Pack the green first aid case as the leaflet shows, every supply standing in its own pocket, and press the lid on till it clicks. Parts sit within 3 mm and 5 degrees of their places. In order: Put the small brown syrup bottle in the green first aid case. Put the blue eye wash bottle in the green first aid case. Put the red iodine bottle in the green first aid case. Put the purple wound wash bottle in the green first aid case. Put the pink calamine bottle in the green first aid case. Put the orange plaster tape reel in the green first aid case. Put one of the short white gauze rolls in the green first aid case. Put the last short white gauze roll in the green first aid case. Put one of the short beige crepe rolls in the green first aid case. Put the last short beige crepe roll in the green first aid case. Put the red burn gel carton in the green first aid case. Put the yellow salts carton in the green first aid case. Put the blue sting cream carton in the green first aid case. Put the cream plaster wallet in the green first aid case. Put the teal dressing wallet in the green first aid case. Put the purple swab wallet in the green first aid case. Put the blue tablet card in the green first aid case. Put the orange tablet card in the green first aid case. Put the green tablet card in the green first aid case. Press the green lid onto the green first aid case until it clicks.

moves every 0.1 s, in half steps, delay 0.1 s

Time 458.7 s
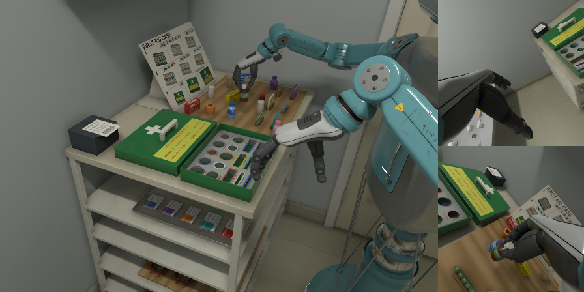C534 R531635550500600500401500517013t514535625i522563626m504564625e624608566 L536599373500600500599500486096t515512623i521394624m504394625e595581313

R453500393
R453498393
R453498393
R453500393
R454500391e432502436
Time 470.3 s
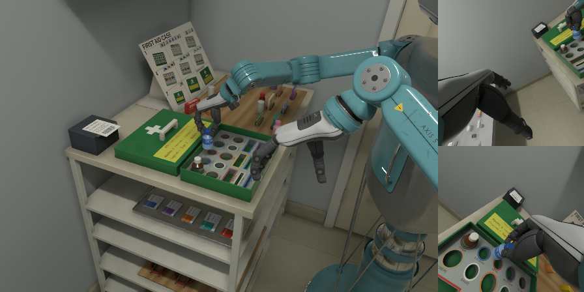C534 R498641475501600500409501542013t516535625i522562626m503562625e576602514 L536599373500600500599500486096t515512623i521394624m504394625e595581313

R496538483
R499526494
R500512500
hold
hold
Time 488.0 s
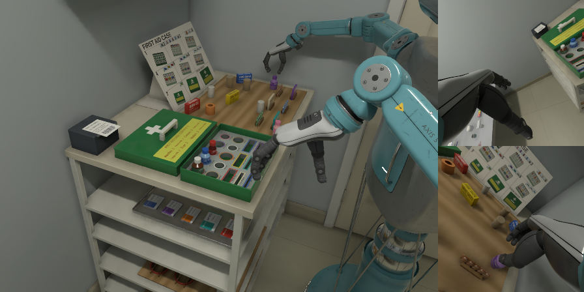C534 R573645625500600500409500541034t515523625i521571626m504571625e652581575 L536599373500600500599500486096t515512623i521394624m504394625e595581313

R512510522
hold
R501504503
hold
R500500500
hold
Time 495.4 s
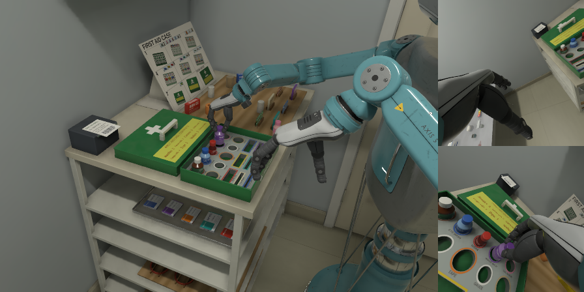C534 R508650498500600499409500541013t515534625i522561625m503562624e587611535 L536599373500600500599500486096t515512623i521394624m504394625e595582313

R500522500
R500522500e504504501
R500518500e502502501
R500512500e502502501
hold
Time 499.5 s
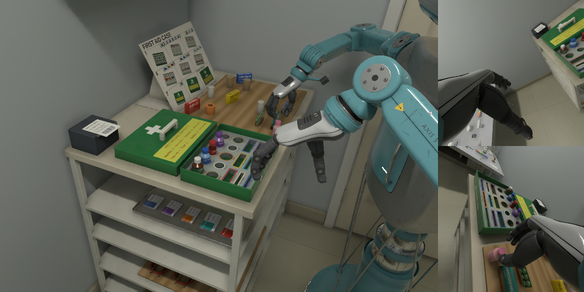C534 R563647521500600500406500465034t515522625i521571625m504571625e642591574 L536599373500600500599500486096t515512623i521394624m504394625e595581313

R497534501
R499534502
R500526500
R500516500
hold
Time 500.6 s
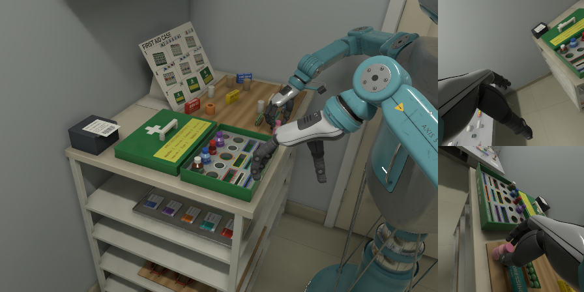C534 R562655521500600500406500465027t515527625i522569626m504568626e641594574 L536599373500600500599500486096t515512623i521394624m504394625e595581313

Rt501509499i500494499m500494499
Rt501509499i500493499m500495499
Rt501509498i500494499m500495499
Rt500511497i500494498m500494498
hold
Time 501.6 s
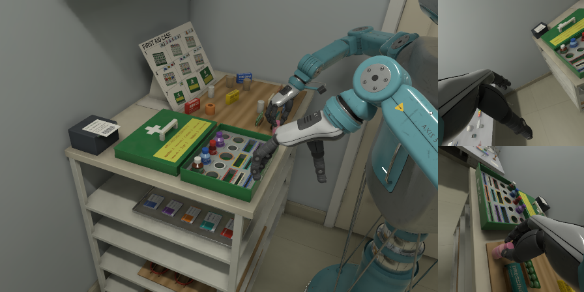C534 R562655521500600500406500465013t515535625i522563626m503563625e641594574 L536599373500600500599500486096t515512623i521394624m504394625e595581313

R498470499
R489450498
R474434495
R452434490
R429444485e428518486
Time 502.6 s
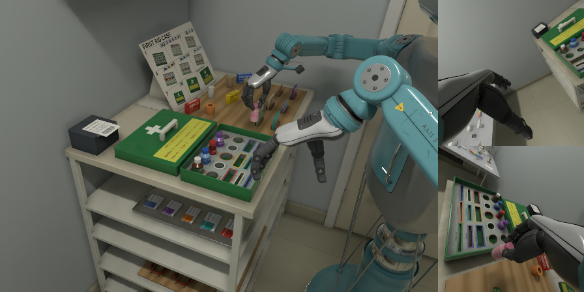C534 R534636515500600500406500465013t514535625i522563626m503563625e612601564 L536599373500600500599500486096t515512623i521394624m504394625e595581313

R409530482
R429540488
R455548492
R478546497
R491536499
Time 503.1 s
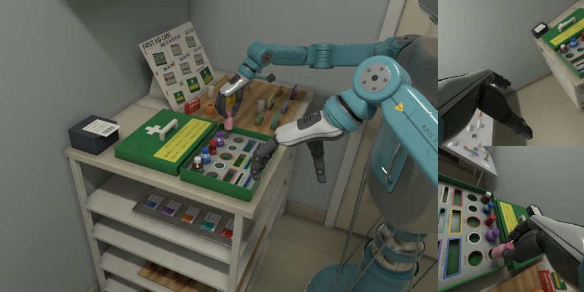C534 R516644511501600500406500465013t514535625i522563626m503563625e601605554 L536599373500600500599500486096t515512623i521394624m504394625e595581313

R497520501
hold
hold
hold
hold
hold
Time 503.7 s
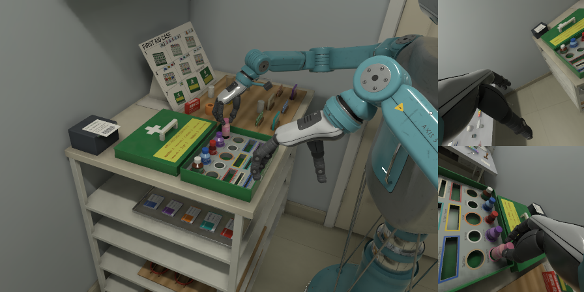C534 R514649511500600500406500465013t514535625i522563626m503563625e601607553 L536599373500600500599500486096t515512623i521394624m504394625e595581313

hold
R502504501499500504500
R503508499499500509500
R503512499
R500516500
R500522500
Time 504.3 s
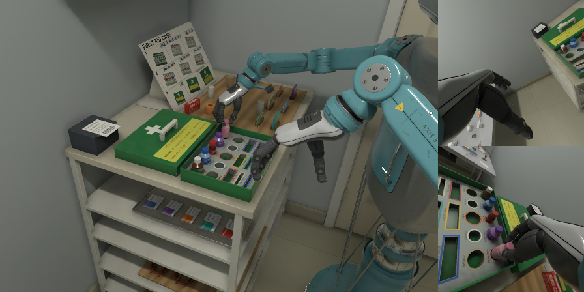C534 R515651511496600500406496465013t514535625i522563626m503563625e603609554 L536599373500600500599500486096t515512623i521394624m504394625e595581313

R501524498
R501518498
R500512500
hold
hold
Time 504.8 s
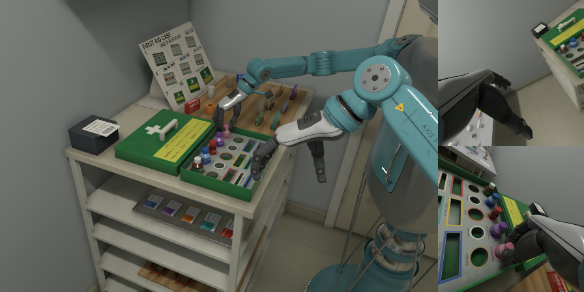C534 R515655511496600500406496465013t514535625i522563626m503563625e603610554 L536599373500600500599500486096t515512623i521394624m504394625e595581313

hold
R500502500t500505498i500497499m500498499
Rt501500500i500499500m500499500
Rt500499500i500501500m500501500
Rt500499500i500502500m500502500
Rt500498500i500503500m500503500
R502496501t500497500i500503500m500503500
R501480503t500490500i500508500m500508500
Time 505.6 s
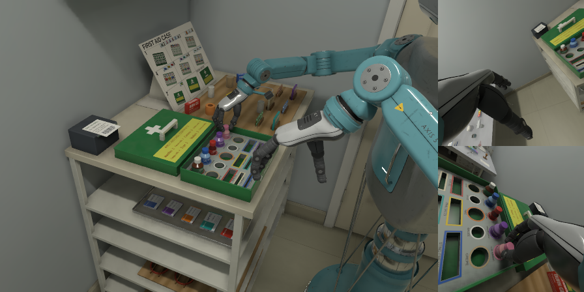C534 R515655511496600500406496465018t515533625i522565626m503565625e603610554 L536599373500600500599500486096t515512623i521394624m504394625e595581313

R499466509t500486500i499512500m501513500e499480509
R493468526500504500500t500483500i499515500m501515500e501480510
R485476550500508500500i499509500m501510500e502482511
R476486577499516497500m500503500e502484508
R470490597499522497500e501484506
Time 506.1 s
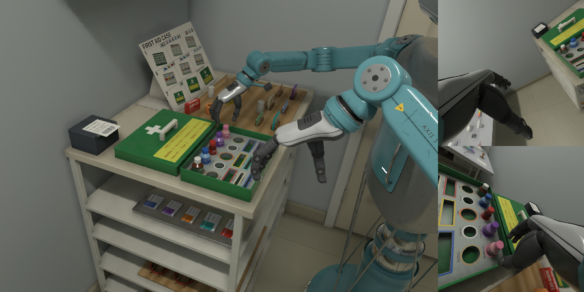C534 R513649519496600500405496469052t514514625i521580626m504581625e603606556 L536599373500600500599500486096t515512623i521394624m504394625e595582313

R469496606499528497500m500499500
R467498610501530498500
R467502610499530497500
R466506607499528497500
R471512596501522498500
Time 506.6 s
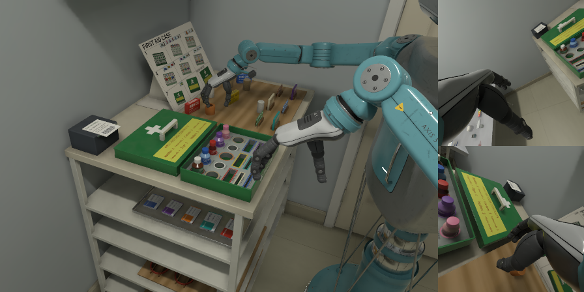C534 R505648544499600499400499491053t514513625i521580626m504580625e601603555 L536599373500600500599500486096t515512623i521394624m504394625e595581313

R476516577503514499500
R485522550503508499500
R491524528
R495516511
hold
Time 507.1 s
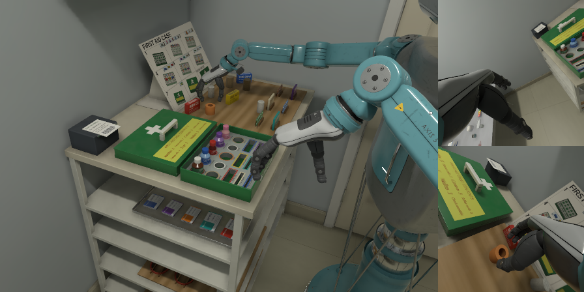C534 R500653562500600500400500503053t514513625i521580626m504580625e594602550 L536599373500600500599500486096t515512623i521394624m504394625e595581313

R500500500
hold
hold
hold
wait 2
R500514500
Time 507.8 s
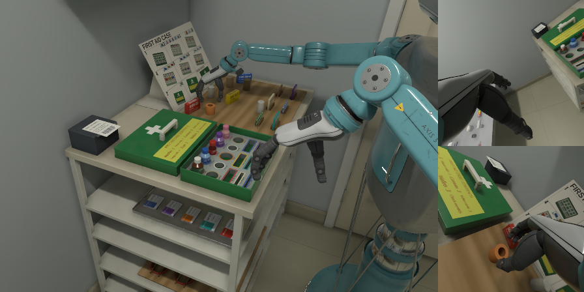C534 R500653562500600500400500503053t514513625i521580626m504580625e594602549 L536599373500600500599500486096t515512623i521394624m504394625e595581313

R500528500
R501536498
R501532498
R500524500
R500514500
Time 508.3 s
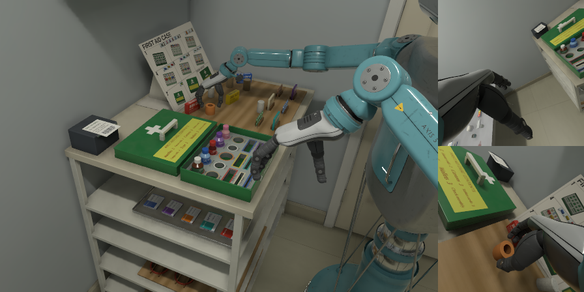C534 R500660562500600500400500503053t514513625i521580626m504580625e593605547 L536599373500600500599500486096t515512623i521394624m504394625e595581313

R500508500
hold
hold
hold
Rt502511500i500495500m500496501
Rt501511500i502496501m499496501
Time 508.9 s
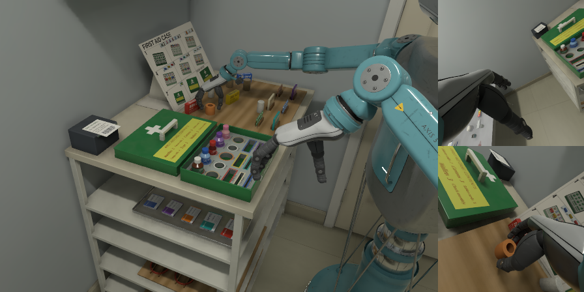C534 R500662562500600500400500503053t514513625i521580626m504580625e593605547 L536599373500600500599500486096t515512623i521394624m504394625e595581313

Rt501511500i502496501m499495501
Rt501510499i502495500m500494499
Rt501510499i500494499m500494499
Rt501510499i500494499m500494499
Rt500511498i499495500m500494499
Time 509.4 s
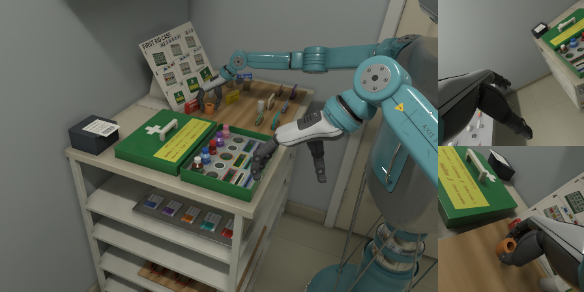C534 R500662562500600500400500503033t516526625i523574626m503574626e593605547 L536599373500600500599500486096t515512623i521394624m504394625e595581313

Rt499511498
Rt498512498
hold
hold
hold
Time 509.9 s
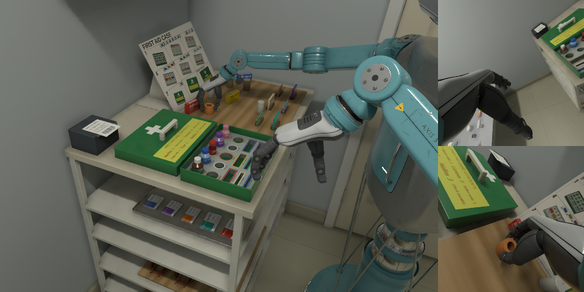C534 R500662562500600500400500503032t515527626i523574627m503574626e593605547 L536599373500600500599500486096t515512623i521394624m504394625e595581313

R501478498
R503456492
R505436474
R507432452498498499500e520476527
R513440425498494499500
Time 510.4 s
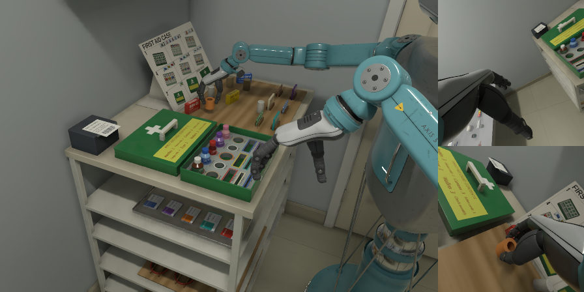C534 R501650557500600500400500503032t515527626i523574627m503574627e597602552 L536599373500600500599500486096t515512623i521394624m504394625e595581313

R517456404500490500500
R519472390500488500500
R521484387498486499500
R522494385498484499500
R520498384500484500500
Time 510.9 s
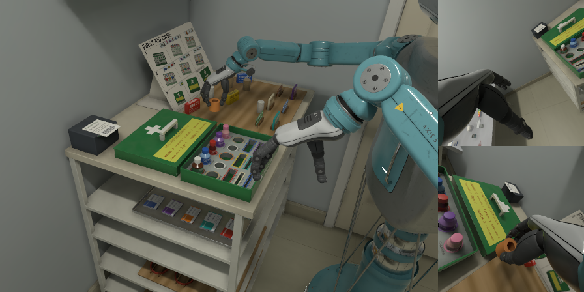C534 R506643529500600500400500492032t515527626i523574627m503574627e599603554 L536599373500600500599500486096t515512623i521394624m504394625e595581313

R520500384500484500500
R521500383498484499500e479506477
R520500384498486499500e474502474
R519502386500486500500
R519512390500488500500
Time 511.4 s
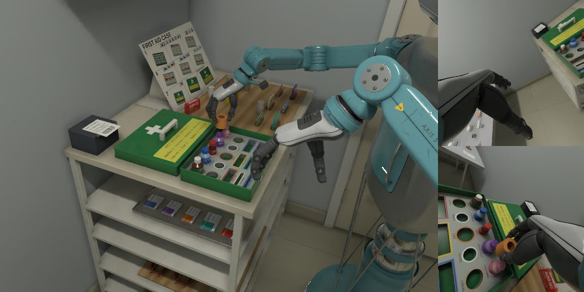C534 R511643501500600500402500480032t515527626i523574627m503574627e595604549 L536599373500600500599500486096t515512623i521394624m504394625e595581313

R518526399498490499500
R514540423498492499500
R509550449
R505548474
R502536489
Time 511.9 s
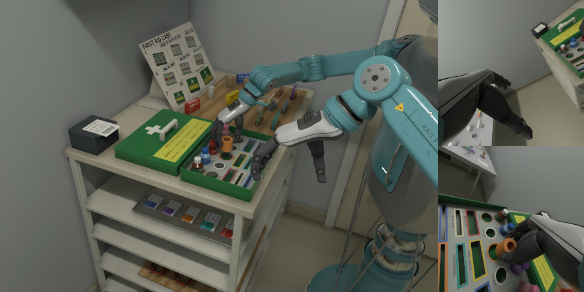C534 R515652481500600500404500473032t515527626i523574627m503574627e590610539 L536599373500600500599500486096t515512623i521394624m504394625e595581313

R500520500
hold
hold
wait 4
R506502499
R508506498499500502500
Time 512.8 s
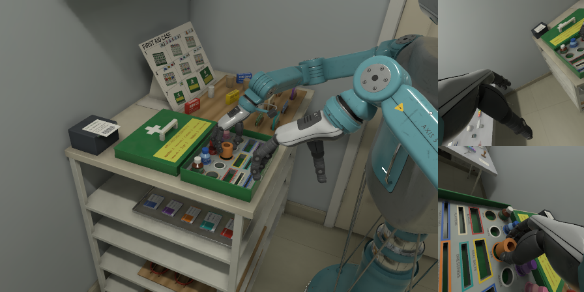C534 R515656480500600500404500473032t515527626i523574627m503574627e590613538 L536599373500600500599500486096t515512623i521394624m504394625e595581313

R506508499
R497508501
R494506501
R494506501
R497506501
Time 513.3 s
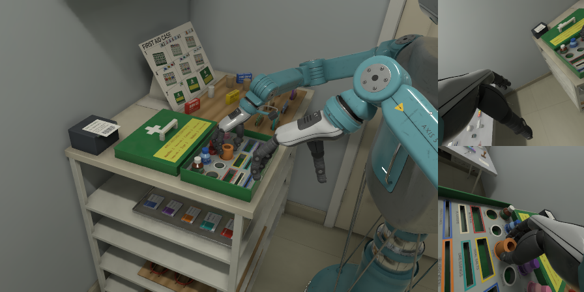C534 R515658480499600499404499473032t515527626i523574627m503574627e591614539 L536599373500600500599500486096t515512623i521394624m504394625e595581313

R500506500
R500504500
R500502500
hold
hold
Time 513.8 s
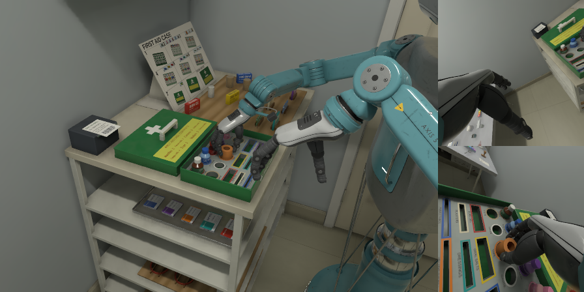C534 R515659480499600499404499473032t515527626i523574627m503574627e591614538 L536599373500600500599500486096t515512623i521394624m504394625e595581313

R502508501
R503516499
R502518501
R500512500
R498506499
hold
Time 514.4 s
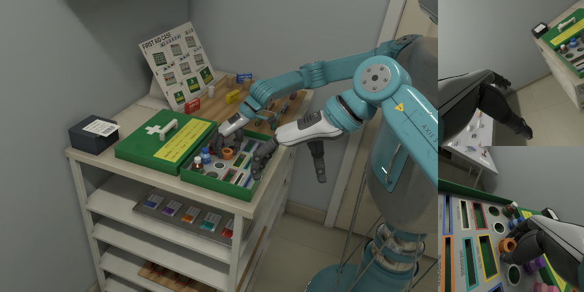C534 R515662480499600499404499473032t515527626i523574627m503574627e592616538 L536599373500600500599500486096t515512623i521394624m504394625e595581313

hold
hold
R500502500t500506499i500498500m500497499
Rt500499500i500499500m500499500
Ri500501500m500501500
Rt500498500i500502500m500502500
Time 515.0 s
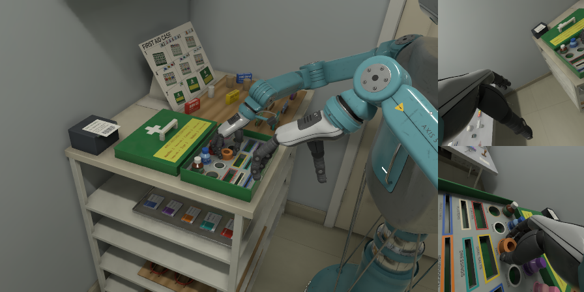C534 R515662480499600499404499473034t515526626i523574627m502575627e592616538 L536599373500600500599500486096t515512623i521394624m504394625e595581313

R502500501t500498500i500503500m500503500
R502496501t500497500i500503500m500503500
R500480500t500489499i499505499m501508499
R501460503
R506448516t501493499i498500499m501503499
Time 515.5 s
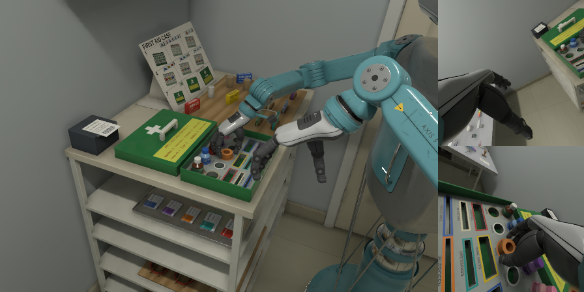C534 R515659480499600499404499473046t515520625i523579627m503581626e591615538 L536599373500600500599500486096t515512623i521394624m504394625e595581313

R515446536500502500500m501498499e510468535
R526454562500506500500t501500500m501495500
R535468585501508498500t500501500m501495500
R541484598499508497500i500499500
R543494602500510500500m500498500
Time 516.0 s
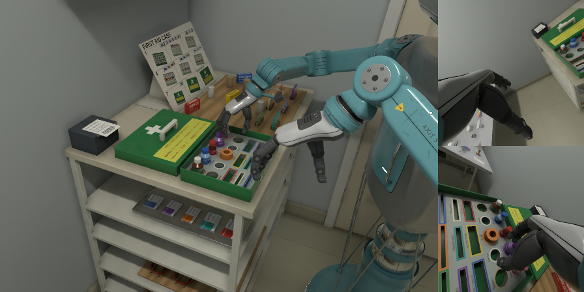C534 R521648495499600500403499477048t515516625i521578626m504579625e597609549 L536599373500600500599500486096t515512623i521394624m504394625e595581313

R545500603500512500500
R545500603501512498500
R544498605501512498500
R544500605501512498500
R544500605500514500500
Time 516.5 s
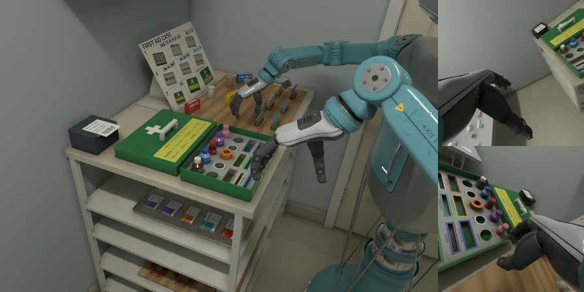C534 R533647523499600500401499488047t515516625i521578626m504578625e617604565 L536599373500600500599500486096t515512623i521394624m504394625e595581313

R544500605498514499500
R544500605499512497500
R544500605501512498500
R543502599500510500500
R542502594500508500500
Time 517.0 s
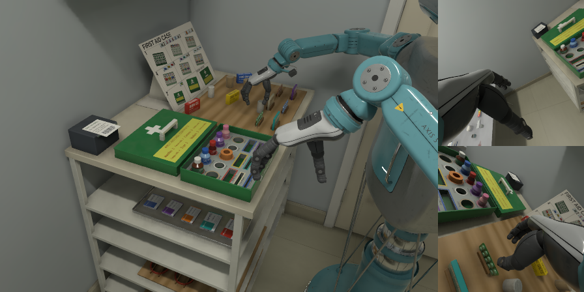C534 R545648550500600500400500499047t515516625i521578626m504578625e636594573 L536599373500600500599500486096t515512623i521394624m504394625e595581313

R533504581500506500500
R525506564500504500500
R517510540501504498500
R510512521
R505508508
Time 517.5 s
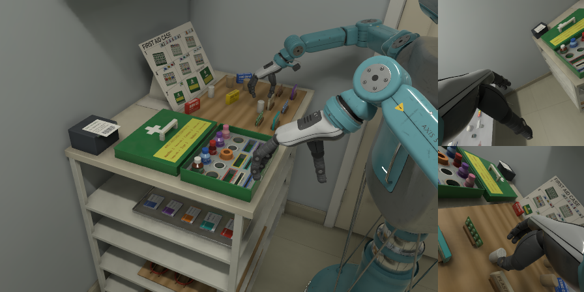C534 R552649567500600500400500504047t515516625i521578626m504578625e646587575 L536599373500600500599500486096t515512623i521394624m504394625e595581313

R501502503
hold
hold
R500500500
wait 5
R498514499t500501500i500497500m500499500
R499528497499498502500t500505499i500495499m500498499
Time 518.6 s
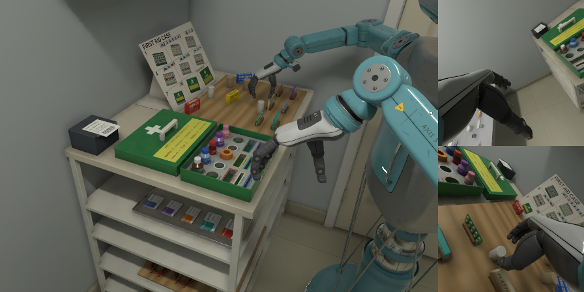C534 R552650568500600500400500504047t515516625i521578626m504578625e647587575 L536599373500600500599500486096t515512623i521394624m504394625e595581313

R501534498t500502500i500497500m500498500
R500532500t500503500i500497500
R500524500t500507499i500495499m500497500
R500516500t500501500i500500499m500499500
R500508500t500499500i500502500m500499500
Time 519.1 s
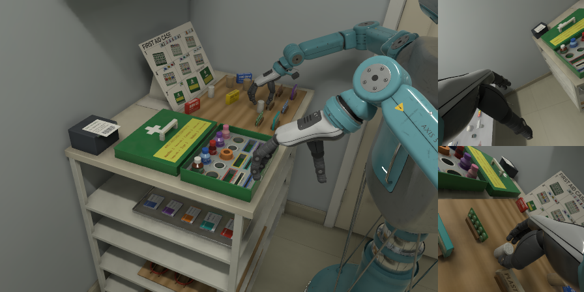C534 R552658568500600500400500503035t515523624i521571625m504574625e645589574 L536599373500600500599500486096t515512623i521394624m504394625e595581313

hold
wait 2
Rt500506501i501497501m499497501
Rt500507500m499496500
Rt500507500i501496500m499495500
Rt501508499i501494499m500495499
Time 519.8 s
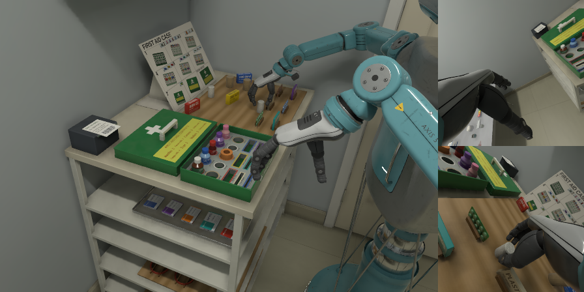C534 R552658567500600500400500503034t515523625i522573626m503572626e645589574 L536599373500600500599500486096t515512623i521394624m504394625e595581313

Rt501508499i500494499m500495499
Rt501508500m501495499
Rt500507500i500496500m501495500
Rt500508499
Rt499511497m500496499
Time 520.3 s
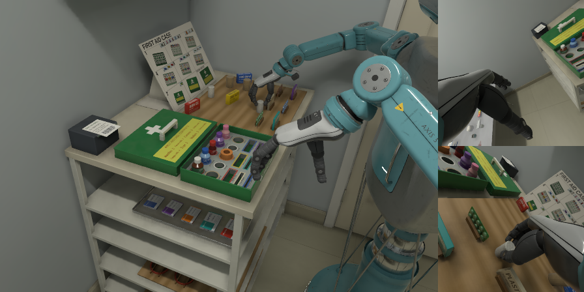C534 R552658567500600500400500503022t516530625i522567626m504567625e645589574 L536599373500600500599500486096t515512623i521394624m504394625e595581313

Ri499496500
Rt498512497
hold
hold
R499480497
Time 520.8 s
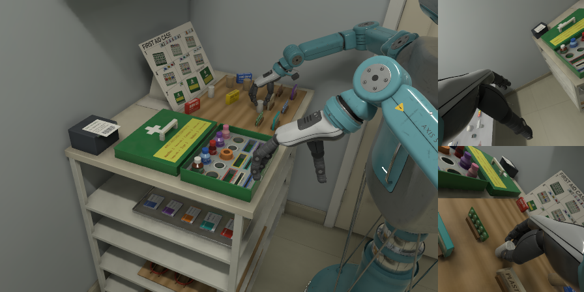C534 R552658567500600500400500503021t515532625i522567627m503568626e645589574 L536599373500600500599500486096t515512623i521394624m504394625e595581313

R497456493
R489436476
R479430455500498500500
R469438430500494500500
R461452410500492500500e453520496
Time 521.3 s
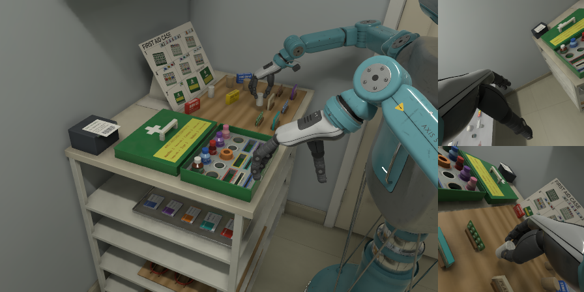C534 R550646562499600500400499503021t514532625i522567627m503569626e645588574 L536599373500600500599500486096t515512623i521394624m504394625e595581313

R456470400500490500500e433526490
R453482396500488500500
R454492394500486500500
R455498392500486500500
R454500391500484500500
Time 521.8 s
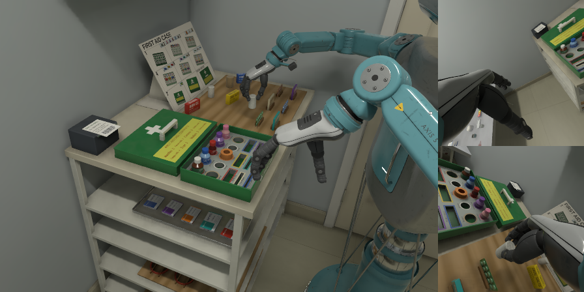C534 R539639537500600500400500493021t514533625i522567627m503569626e628595571 L536599373500600500599500486096t515512623i521394624m504394625e595581313

R453500393500484500500
R453500393499486502500
R453500393499486502500
R454500394500484500500e419512441
R455502392500484500500e423506435
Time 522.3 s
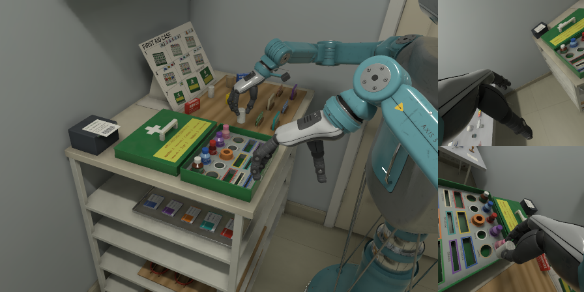C534 R526639508499600500402499480021t514533625i522567627m503569626e606604559 L536599373500600500599500486096t515512623i521394624m504394625e595581313

R454504394499486502500
R454508394499488502500
R455516397500490500500
R458526403500492500500
R466540423499494502500
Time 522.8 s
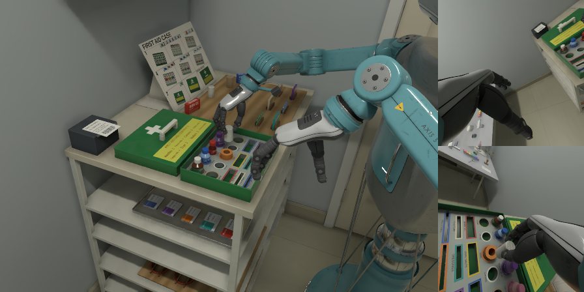C534 R514641480500600500405500468021t514533625i522567627m503569626e588606539 L536599373500600500599500486096t515512623i521394624m504394625e595581313

R477548447
R489546474
R497536491
R500520500
hold
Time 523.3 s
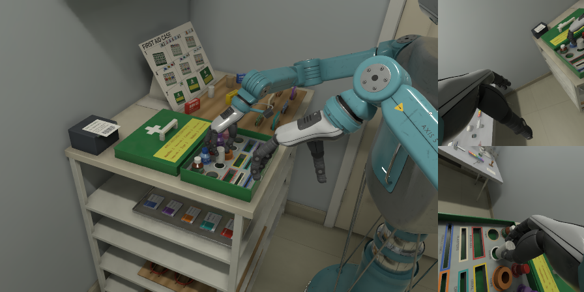C534 R509652468500600499406500465021t514533625i522567627m503569626e583611528 L536599373500600500599500486096t515512623i521394624m504394625e595581313

hold
hold
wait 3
R497502501496500502500
R497506501492500505500
R499512502
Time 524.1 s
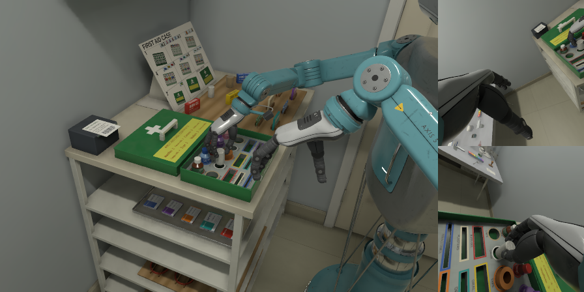C534 R509652468499600498406498465021t514533625i522567627m503569626e584611528 L536599373500600500599500486096t515512623i521394624m504394625e595581313

R500516500
R500522500e502502501
R500524500
R500518500
R501512498
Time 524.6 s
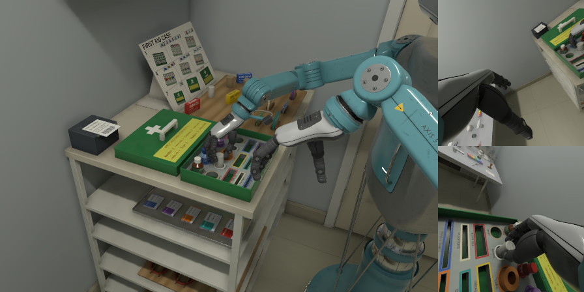C534 R509657468498600496406496465021t514533625i522567627m503569626e585613529 L536599373500600500599500486096t515512623i521394624m504394625e595581313

R500506500
hold
hold
hold
Rt500505499i500498500m500497499
